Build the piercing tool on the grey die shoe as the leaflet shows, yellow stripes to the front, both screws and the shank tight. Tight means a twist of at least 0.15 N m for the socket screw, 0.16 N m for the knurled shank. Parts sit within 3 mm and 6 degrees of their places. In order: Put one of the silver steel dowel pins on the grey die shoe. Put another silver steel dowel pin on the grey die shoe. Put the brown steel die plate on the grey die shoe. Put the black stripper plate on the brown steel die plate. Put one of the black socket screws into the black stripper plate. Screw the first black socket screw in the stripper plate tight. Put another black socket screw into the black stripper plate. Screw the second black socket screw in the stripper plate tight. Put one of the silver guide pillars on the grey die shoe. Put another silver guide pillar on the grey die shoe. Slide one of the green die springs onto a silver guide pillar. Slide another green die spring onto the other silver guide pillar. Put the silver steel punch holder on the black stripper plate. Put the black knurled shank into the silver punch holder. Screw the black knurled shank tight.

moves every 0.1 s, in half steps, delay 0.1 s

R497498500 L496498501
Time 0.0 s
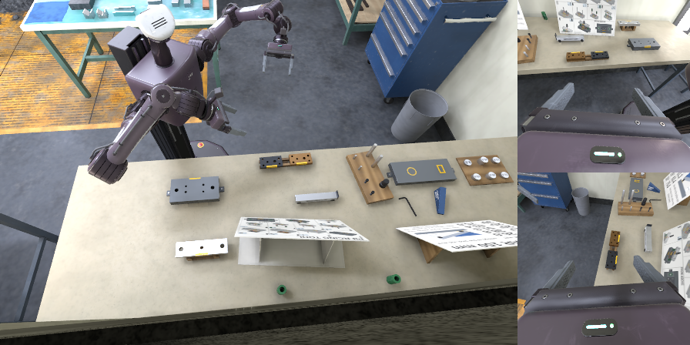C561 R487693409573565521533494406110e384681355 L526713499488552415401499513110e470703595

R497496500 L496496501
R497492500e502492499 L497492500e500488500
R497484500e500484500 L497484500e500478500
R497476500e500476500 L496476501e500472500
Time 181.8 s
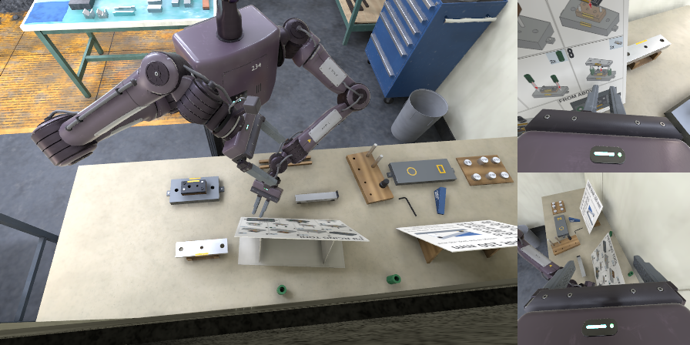C561 R514629329573565481480494402110e398617335 L503740335466565432411500545019e589674424

L514498512500498500515
L532496523503496500500
L552494536506490501500
L565494547508482501500
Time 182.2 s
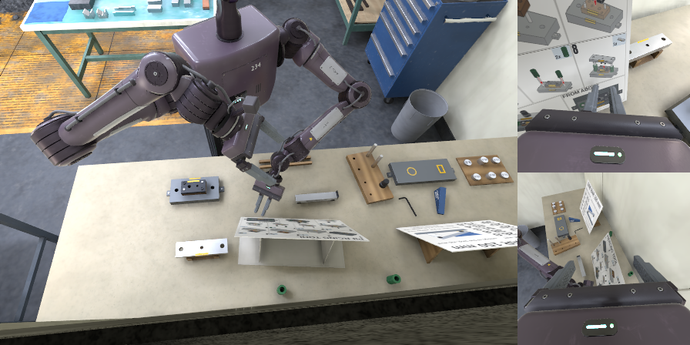C561 R514629329573565481480494402110e398617335 L509739339468566432409499541030e593672430

L578492554513472500500
L587490560516466498500
L591490562516460498500
L592490564516458498500
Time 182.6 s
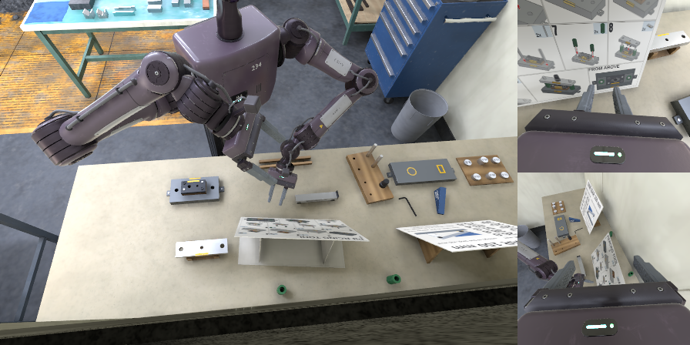C561 R514628329573565481480494402110e398617335 L526738350483572433402496521034e600668444

L592490564514456499500
L595490564512454499500e513472555
L593488565510454497500
L590486565510456497500
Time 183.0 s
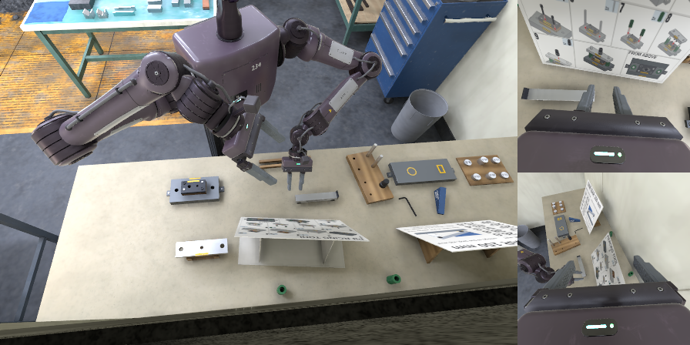C561 R514628329573565481480494402110e398617335 L546736364505579439401496487034e603662458

L590488565508454497500
L593488565505454494500
L594486567504454492500
L593486568502454493500
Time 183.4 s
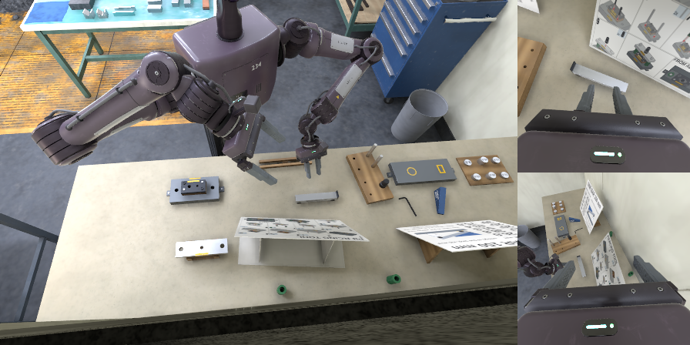C561 R514629329573565481480494402110e398617335 L566733378527581448411500455034e603657469

L592488566500454493500
L592488566498454491500
L593488565496454491500
L594486567494454489500
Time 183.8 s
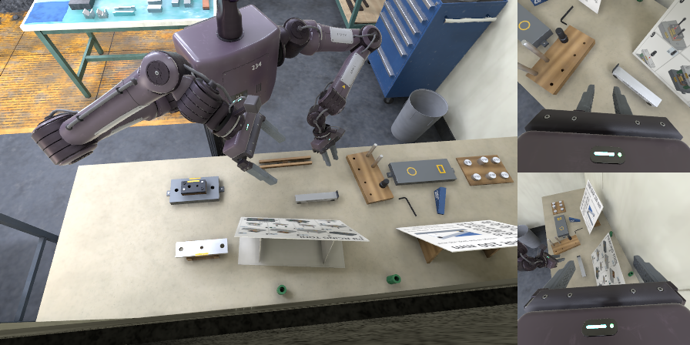C561 R515628329573565481480494402110e398617335 L586730392547579460431504427034e602653480

L593488568493454488500
L592490566492456486500
L593492565492458486500
L592494564490462487500
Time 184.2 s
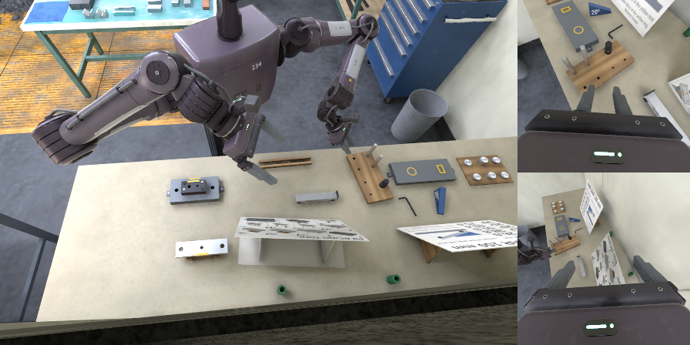C561 R515628329573565481480494402110e398617335 L609727409567571477464504407034e599648489

L583502555490470487500
L575508547493476490500
L555514531495486494500
L536520515498494497500
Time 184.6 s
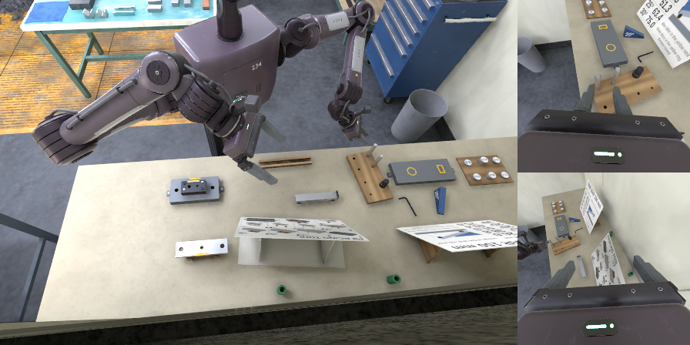C561 R515628330573565480480494402110e398617335 L625728418574565486481500402034e595643497

L522520506500498497500
L510514500
L503508500
hold
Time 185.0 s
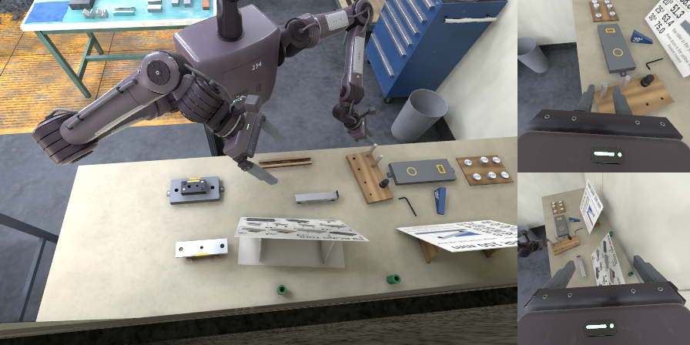C561 R515629329573566480480494402110e398617335 L630732419576564487483501401034e595643497

hold
hold
hold
hold
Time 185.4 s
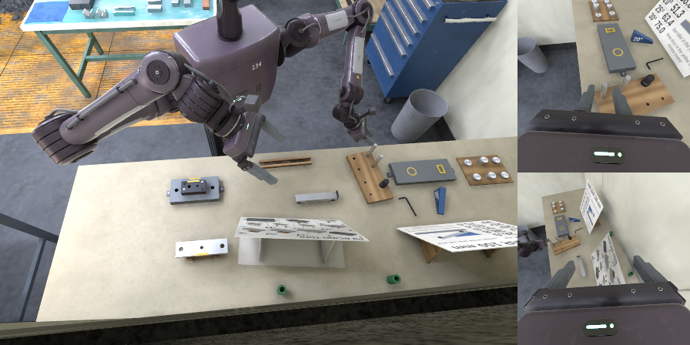C561 R515628329573565480480494402110e398617335 L630733419576564487483501402034e595643497

L496500498
L495500496
hold
hold
hold
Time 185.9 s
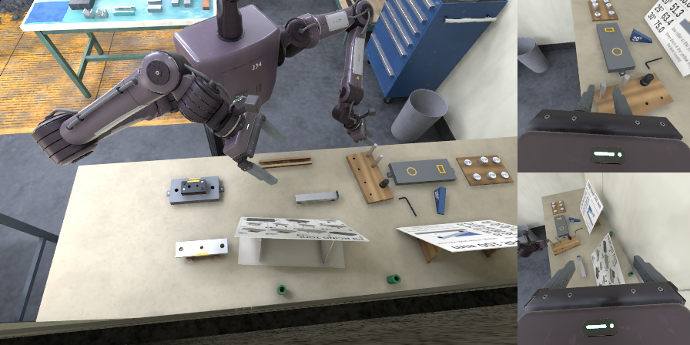C561 R515628329573566480480494402110e398617335 L629733418576564487483501402034e596644497

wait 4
L506510501
L514524499
L520536497498500501500
L524542495
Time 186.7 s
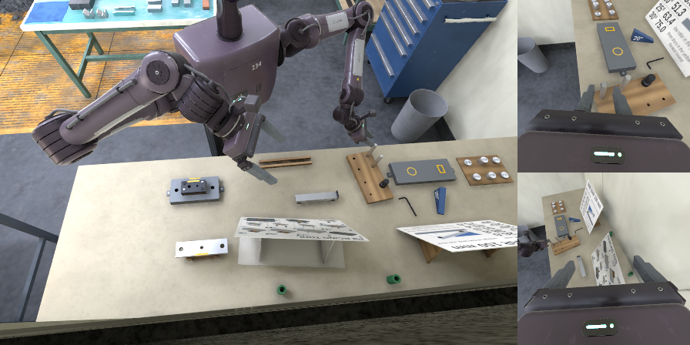C561 R515628329573565480480494402110e398617335 L632736418576564487483500401034e596646495

L526542495
L525542497
L519534499
L512522499e509508481
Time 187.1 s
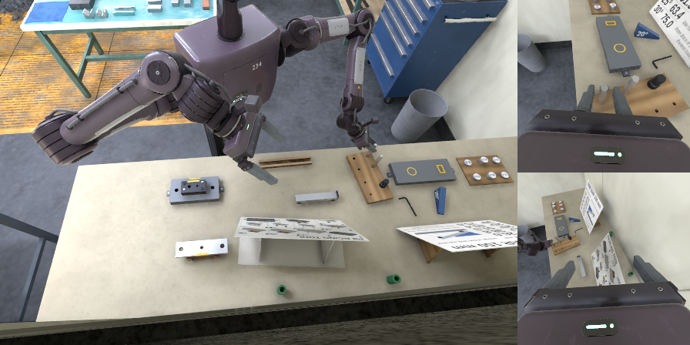C561 R515629329573566480480494402110e398617335 L638746417575565487483500401034e598650491

L504510499
L500500500
hold
L497498502499500498466
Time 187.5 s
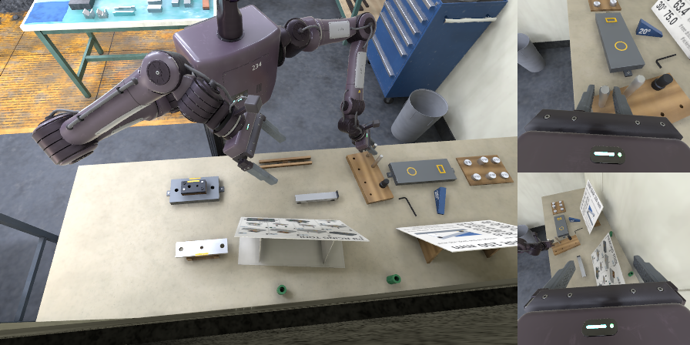C561 R515628329573566480480494402110e398617335 L639748417575565487483500402034e599650490

L498498501
L498498501500500500500
hold
hold
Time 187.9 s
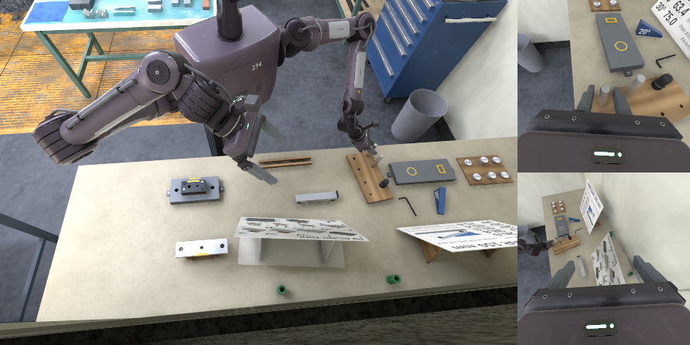C561 R515628329573565480480494402110e398617335 L639748417575564487483500401024e599650490

hold
hold
hold
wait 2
L498486501
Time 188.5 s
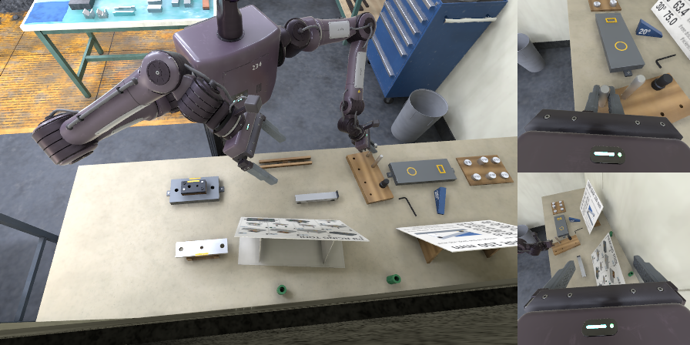C561 R515628329573566480480494402110e398617335 L639748417575564487483500401015e599650490

L498474501
L496468501
L490466500
L471464494501502502500
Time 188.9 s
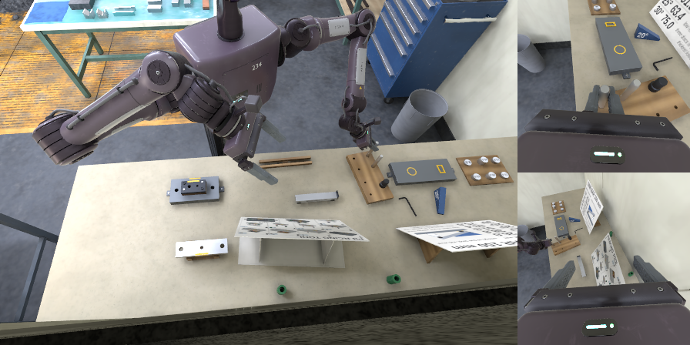C561 R515628330573566480480494402110e398617335 L638742417575564486483499402015e598648492

L447468489505506504500
L423472480509516508500
L405478476512524513500
L395484476515530514500
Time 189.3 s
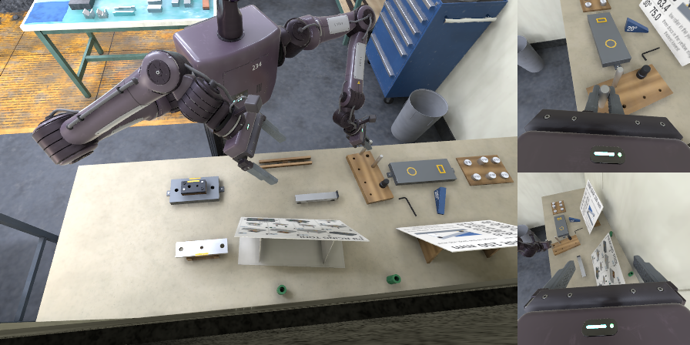C561 R515628329573566480480494402110e398617335 L623737413569570482471504404015e597646493

L389488475516534515500
L388490473518538517500
L388492473515540516500
L387496472514542515500
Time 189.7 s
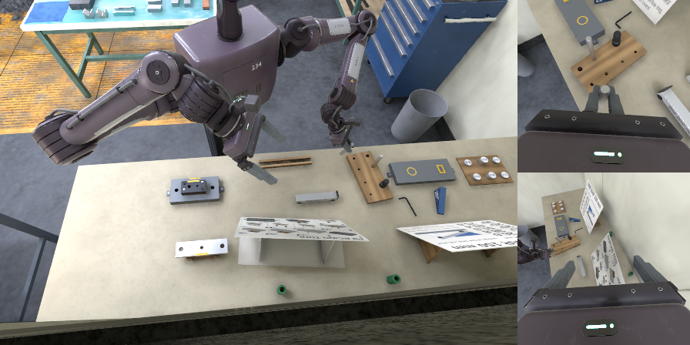C561 R515629329573566480480494402110e398617335 L596734406552581472442510419015e600650488

L384496471512544516500
L385494473511544514500e515522446
L387496475508544514500e512520442
L385496473507544512500e512528439
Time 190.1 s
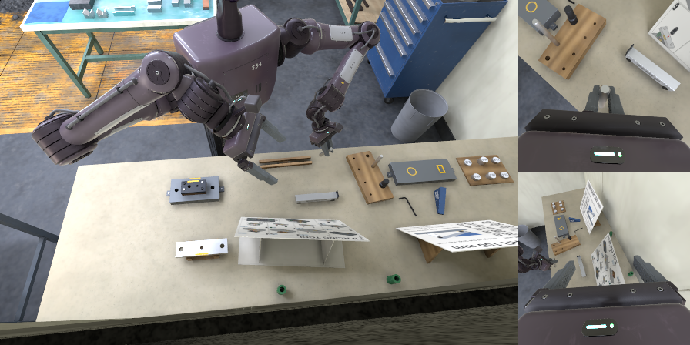C561 R515629329573566480480494402110e398617335 L574734400534587465420508441015e603655477

L387496475505544514500e505530439
L387494475502544513500e502528439
L387496475501546512500e499530438
L385496473498546511500e495530439
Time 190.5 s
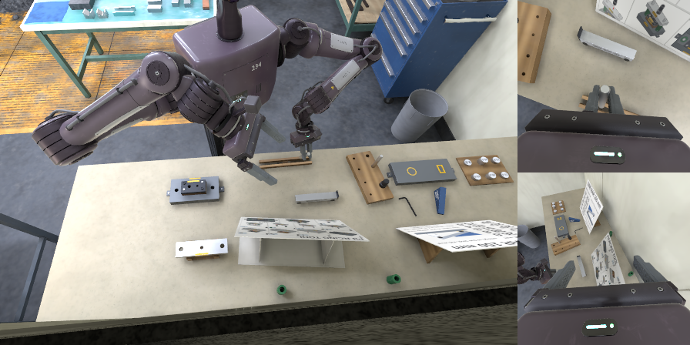C561 R515628329573565480480494402110e398617335 L546733393510591459403500476015e603661463

L384496474496546511500e492530442
L385496476493546510500
L388496476493544510500
L388494476490544510500
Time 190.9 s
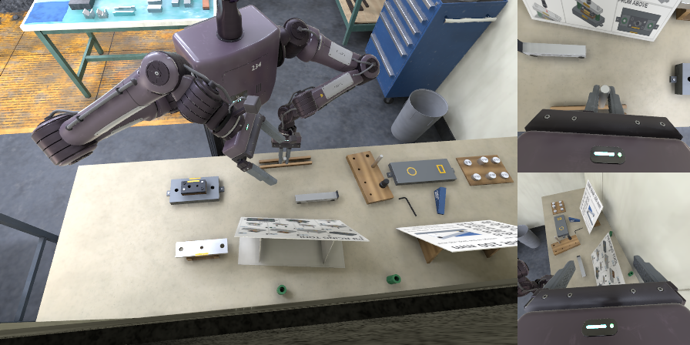C561 R514629329573565480480494402110e398617335 L524733388491589455400493506015e600669450

L387496475487544510500
L388496476487544510500
L388496476484544509500
L388498476482542509500e473526457
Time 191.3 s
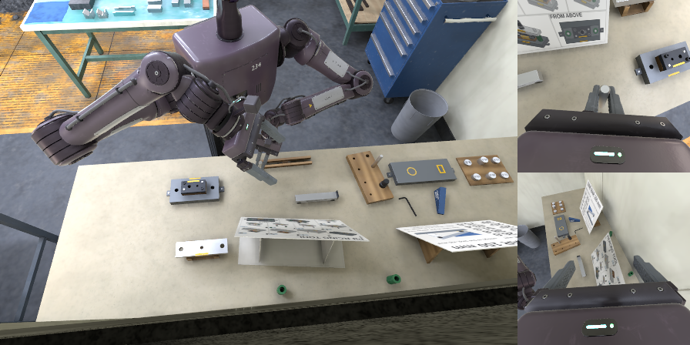C561 R514629329573565480480494402110e398617335 L499732382470583453409490540015e594677439

L389500478480542510500
L391500477480540510500
L391502477477538509500
L393506477477534509500
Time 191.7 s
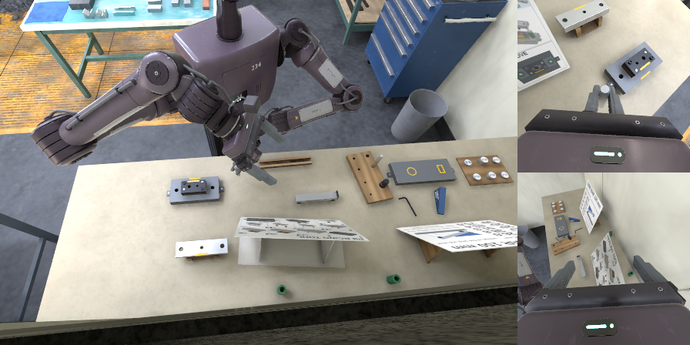C561 R514629329573565480480494402110e398617335 L474733376450573453426493567015e585683428

L397508479479530508500
L412514483485522506500
L430520487491512504500
L458522491494506502500
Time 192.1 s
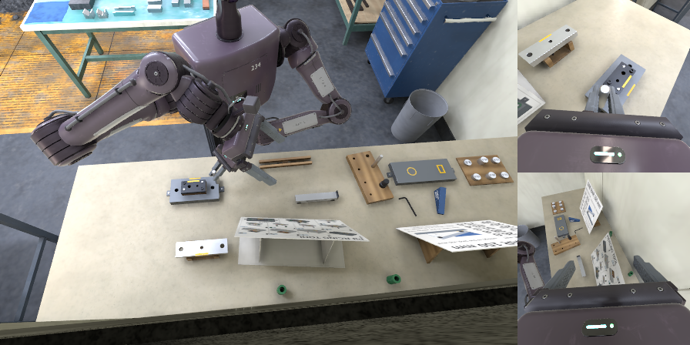C561 R514629329573565481480494402110e399617335 L454736372439565455439498579015e574688419

L482522496
L496518501498500501500
L502514503
hold
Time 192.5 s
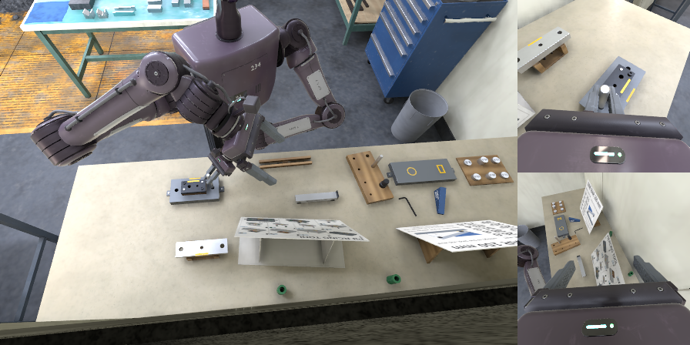C561 R514629329573565481480494402110e399617335 L452741371439564454440499580015e571689418

hold
hold
hold
hold
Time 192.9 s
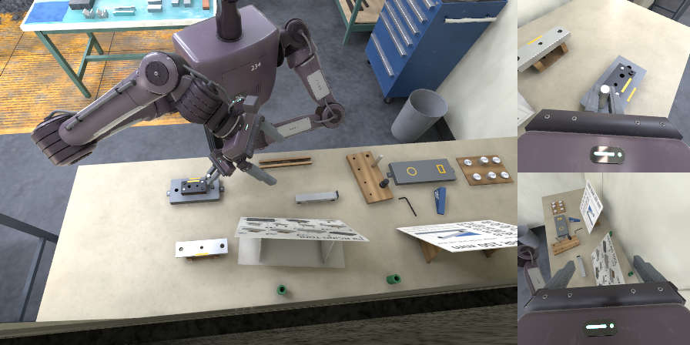C561 R514629329573565481480494402110e399617335 L452741371439565454440499580015e571689418

L504498505
hold
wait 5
L500500503
L497504502497500500500
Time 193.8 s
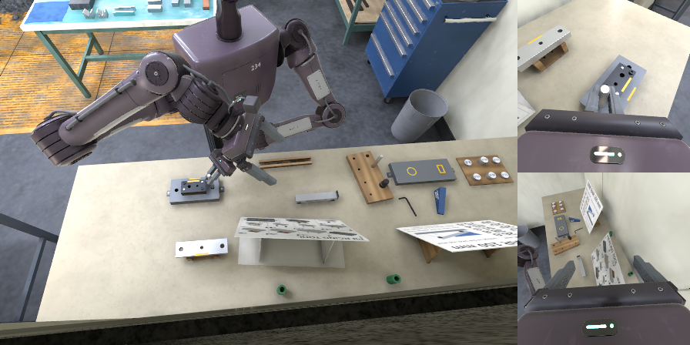C561 R514629329573565481480494402110e399617335 L452741371439565454440499580015e571689418

L497506502
L500508503
L500508503
L501508504
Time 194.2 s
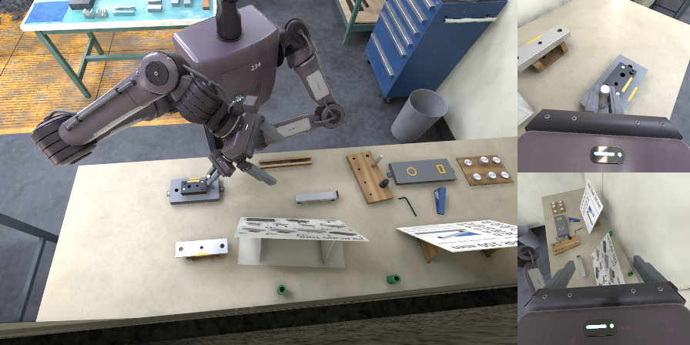C561 R514629329573565481480494402110e399617335 L452743371439564454440500580015e571690418

L500508503
L500510503
L500508503
L500508503
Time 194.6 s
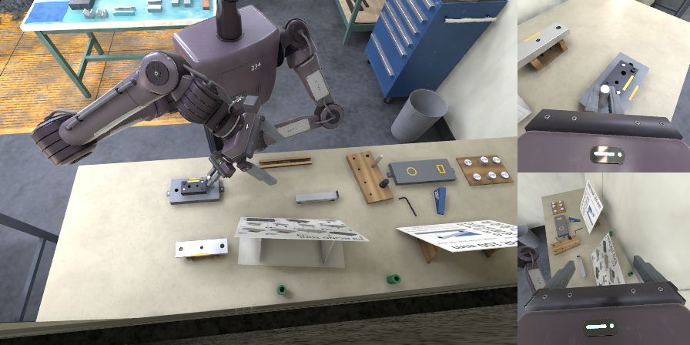C561 R514629329573565481480494402110e399617335 L452745371439564454440500580015e570691419

L501508504
L501508504
L501508502
L500508503
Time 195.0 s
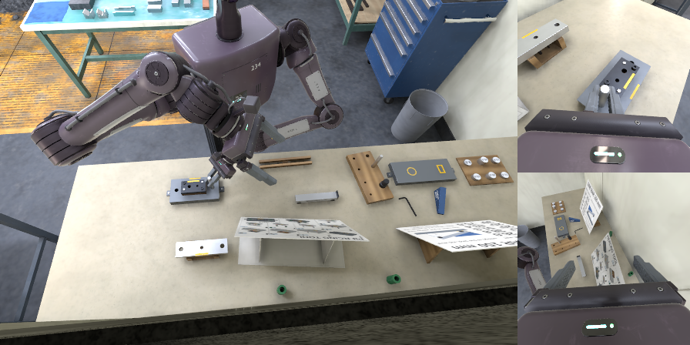C561 R514629329573565481480494402110e399617335 L452747371439564454440500580015e570691419

L500506503
hold
hold
hold
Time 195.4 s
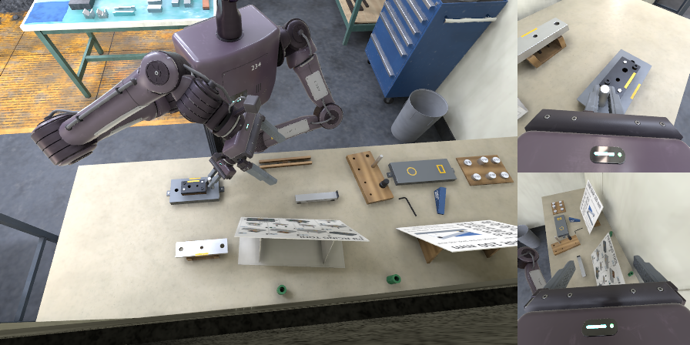C561 R514629329573565481480494402110e398617335 L452748371439564453440500580015e570691419

L500502503500500500515
L500500503
hold
hold
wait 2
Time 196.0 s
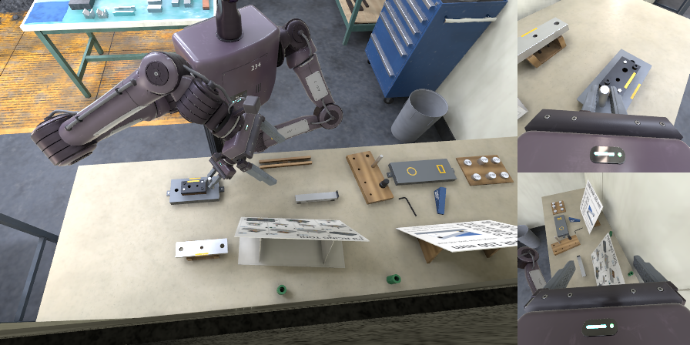C561 R514629329573565481480494402110e398617335 L451748371439564454440500580030e570691419

hold
hold
L513486510
L523474521
L531468525
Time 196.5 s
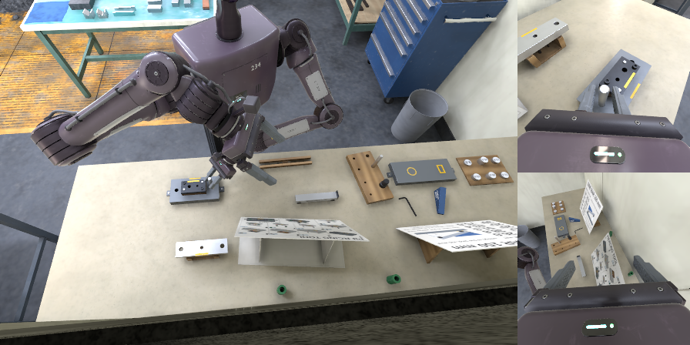C561 R514629329573565481480494402110e399617335 L453746372439564454440500580030e573690420

L536466528
L550466527503496498500
L566472526508490497500
L587478523515480496500
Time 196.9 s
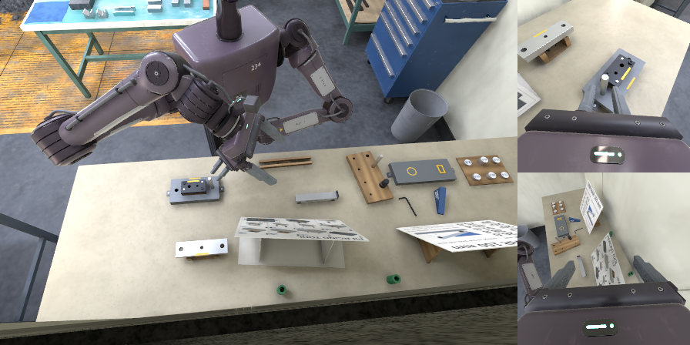C561 R514629329573565481480494402110e398617335 L463739378440565453438499578030e583684426

L602482524522470493500
L611484522526462491500
L613488521526458491504
L611490519526454491500
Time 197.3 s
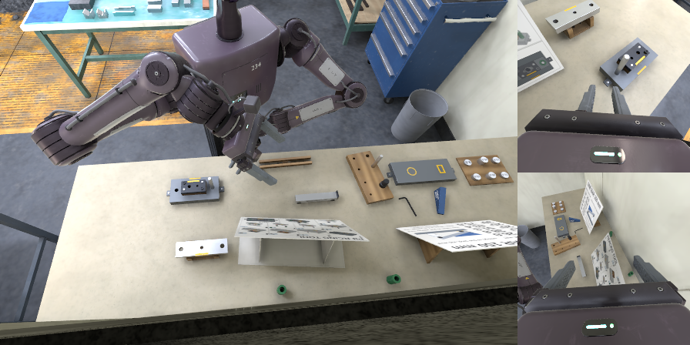C561 R514629329573565481480494402110e398617335 L485735383455576453421491561030e594677438

L613490518524452489500
L616492519522450489500
L618492517520448490500
L618492517517448490500e516460508
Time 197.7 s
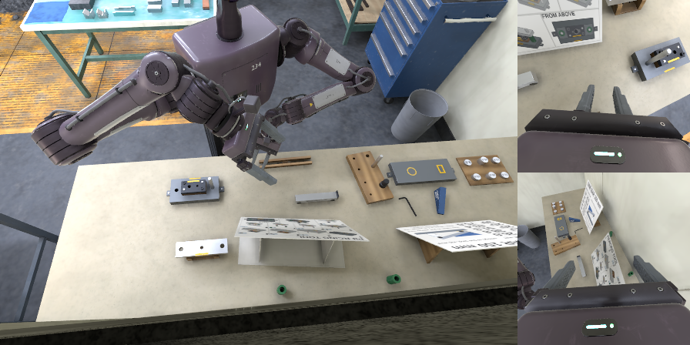C561 R514629329573565481480494402110e398617335 L510733386477586454404489527034e599670446

L616492519515448486500
L618494517512446486500
L616494519509446488500e515446506
L619492519505446486500e518426501
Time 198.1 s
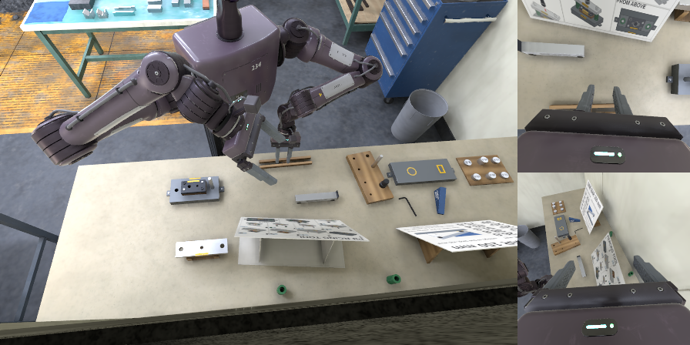C561 R514629329573565481480494402110e398617335 L539731391505591460402497482034e603660448

L619490519504446485500e513426498
L618492517501446484500e510430500
L616492519498446484500e506434501
L616492519497448482500e503438498
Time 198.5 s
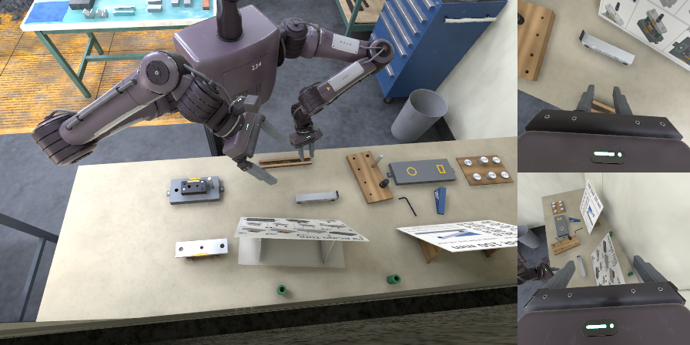C561 R514628329573565480480494402110e398617335 L561729394527590466414506449034e606644450

L616492519494448482500e499444498
L616492519491448482500e497450500
L617492520489450481500e500466503
R500498503 L616492519486450478500e499490506
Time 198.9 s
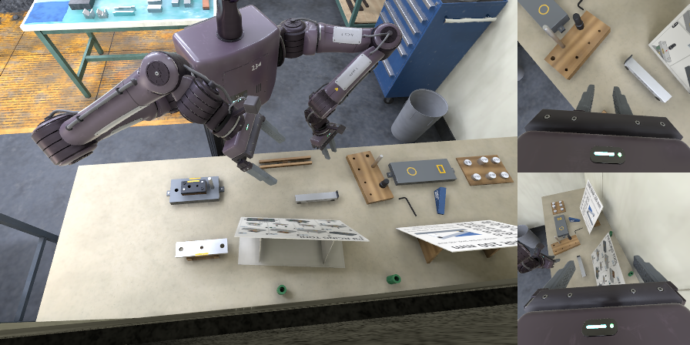C561 R514629329573565480480494402110e398617335 L586727398549584476442511420034e606634452

L616494519483452478500e502504506
L615496517483456478500
L612498517483460478500
L602504517484468482500
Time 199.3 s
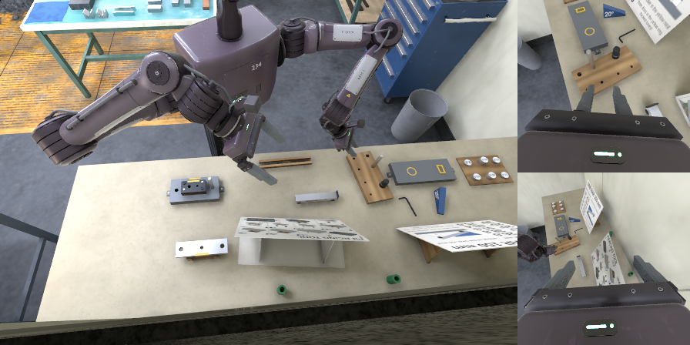C561 R515629329573565480480494402110e398617335 L612727401568572487475507404034e606635455

L591508512486478485500
L570514510492486489500
L545518507495492494500e500518517
L526518501e502518516
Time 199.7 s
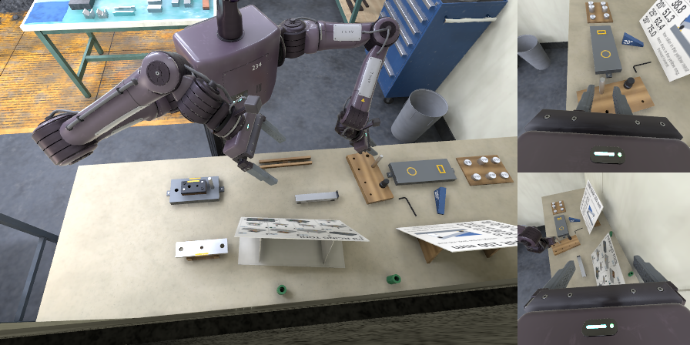C561 R515629329573565480480494402110e398617335 L630729404577564493491501400034e606638461

L513516500e498514511
L503508500e501508504
Le500502500
hold
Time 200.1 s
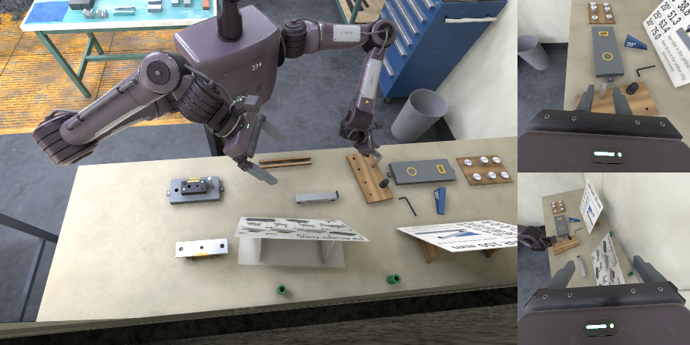C561 R515629329573566480480494402110e398617335 L633732404577564493491500400034e606640463

hold
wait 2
L497498500
L496498501
hold
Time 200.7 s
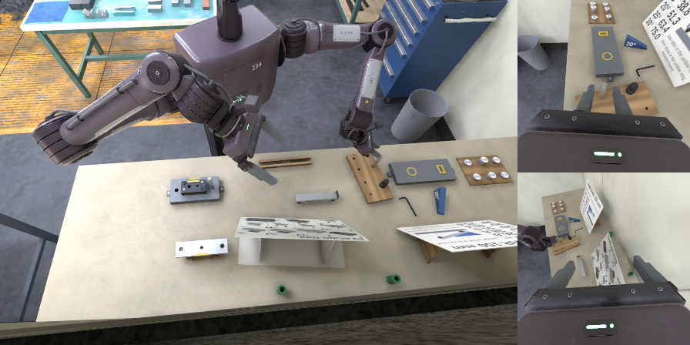C561 R515629329573565480480494402110e398617335 L633732403577564493491500400034e606640462

hold
hold
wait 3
L506512498e501512502
L513526498e499520506
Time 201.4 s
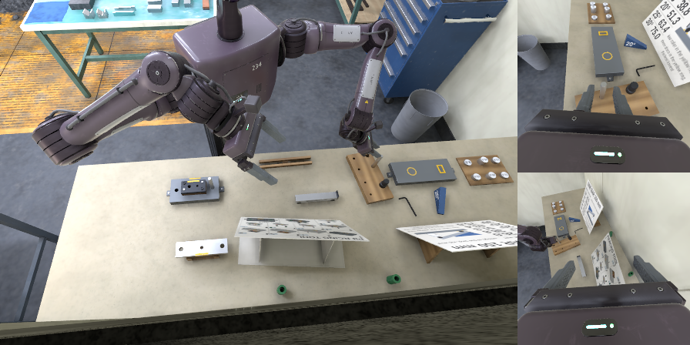C561 R515629329573565480480494402110e398617335 L633733403577564493491500400034e606641463

L520536500e498520504
L524542499e498520501
L526544498500500500500e501518494
L526540498e498516491
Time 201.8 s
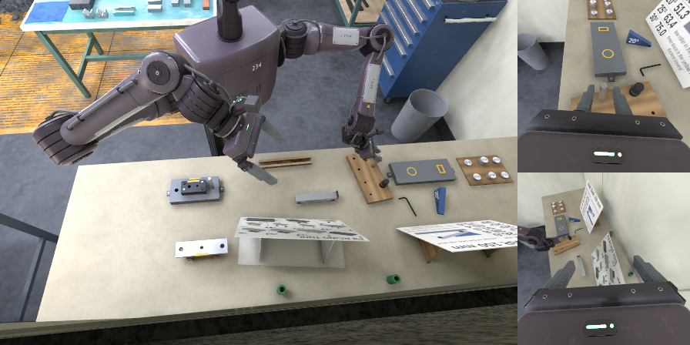C561 R515629329573566480480494402110e398617335 L639743403577563494492501400034e606646463

L519532499e501514494
L513524500e499512496
L507510500
hold
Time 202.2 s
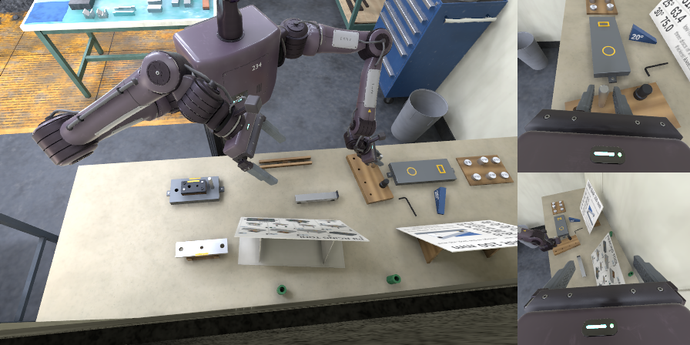C561 R515628329573565480480494402110e398617335 L643748402577564494492501400034e606648462

hold
L498498501500500500466
L498498501
hold
hold
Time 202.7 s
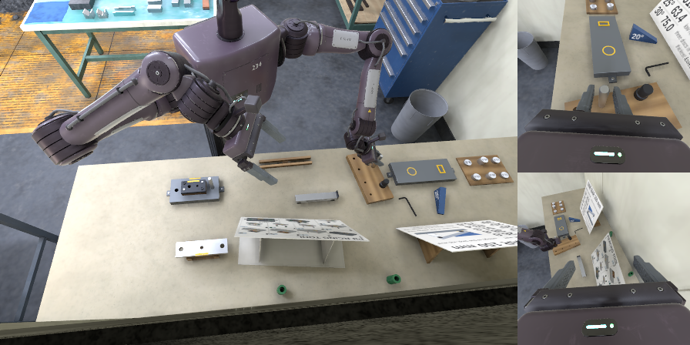C561 R515629329573565480480494402110e398617335 L642748402577564494491501400025e606648462

hold
hold
hold
hold
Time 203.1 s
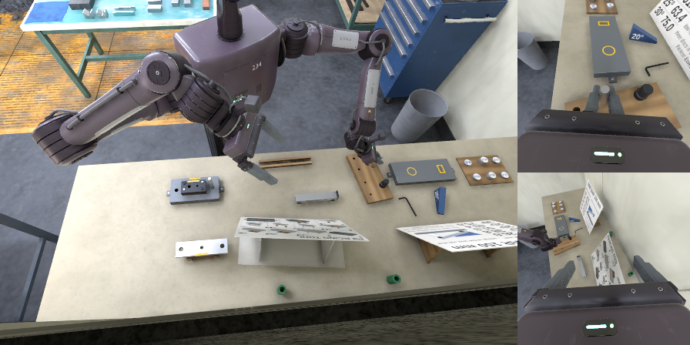C561 R515629329573566480480494402110e398617335 L642748402577564494491501400015e606648462

L497488502
L497476502
L498470501
L498468504
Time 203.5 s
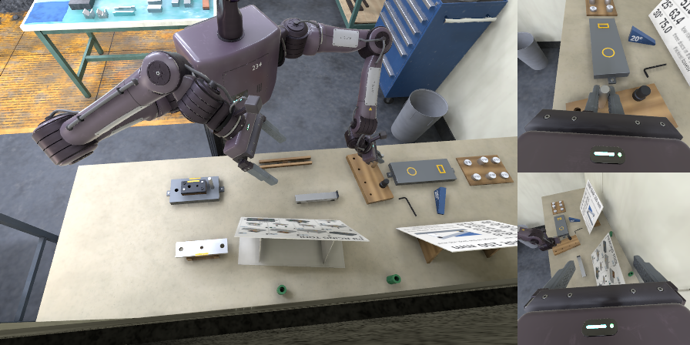C561 R515629329573566480480494402110e398617335 L642744402577564494491501400015e606647465

L496460511
L493454525
L486452548
L481456571
